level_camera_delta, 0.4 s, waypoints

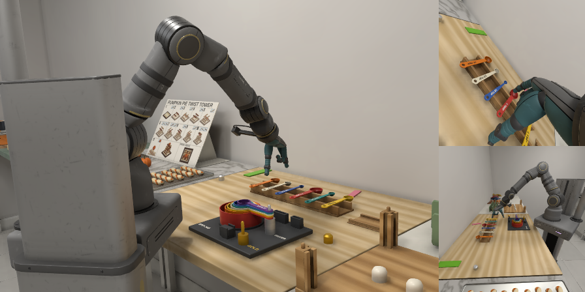R 150 323 1282, 1 100 0, 69 -1 73, 60, tips 12 -10 103, 13 89 104, 5 37 63. Base. Camera 444, -1 19 98, 100 6 0

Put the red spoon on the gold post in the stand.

R500500500500500500501t500501501i500500501m500500500 B528467528
